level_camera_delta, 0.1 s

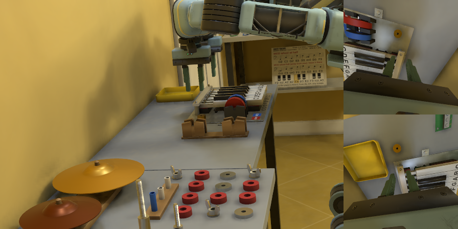R 79 383 1913, 0 100 1, 98 1 -22, 30. L 27 379 1706, -1 100 0, -98 -1 22, 30. Base. Camera 468, -3 26 97, 99 11 0

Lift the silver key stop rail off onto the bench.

R500499499500502500500 L499503501500502500500
